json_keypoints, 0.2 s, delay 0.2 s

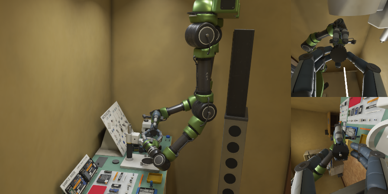R 331 113 1026, -17 92 -35, 22 -31 -93, 55, tips 0 -36 146, 12 35 147, -12 36 146. L 329 130 1017, 18 -93 32, 96 24 15, 32, tips 0 25 144, 12 -25 146, -12 -25 146. Base. Camera -105 1579 1591, 31 -92 -23, -95 -32 3
{"right": {"points": [351.2, 2.2, 1067.3, 322.4, 124.3, 1060.5, 339.0, 101.4, 991.2], "thumb": [0.0, -36.4, 145.7], "index": [11.5, 35.5, 146.8], "middle": [-11.5, 35.6, 146.4]}, "left": {"points": [306.9, 241.3, 979.1, 353.8, 136.0, 1021.5, 303.5, 123.5, 1013.5], "thumb": [0.0, 24.5, 143.8], "index": [11.5, -25.3, 146.3], "middle": [-11.5, -24.6, 146.0]}, "base": [0.0, 0.0, 0.000]}

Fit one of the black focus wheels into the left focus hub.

{"right": {"points": [359.4, -32.4, 1077.5, 330.8, 90.0, 1071.3, 346.2, 66.6, 1001.0], "thumb": [0.0, -36.1, 145.7], "index": [11.5, 36.0, 146.8], "middle": [-11.5, 35.5, 146.4]}, "left": {"points": [325.4, 268.3, 970.1, 364.7, 158.4, 1003.4, 328.5, 150.3, 998.7], "thumb": [0.0, -3.6, 130.9], "index": [11.5, 0.7, 137.3], "middle": [-11.5, -0.7, 137.1]}}
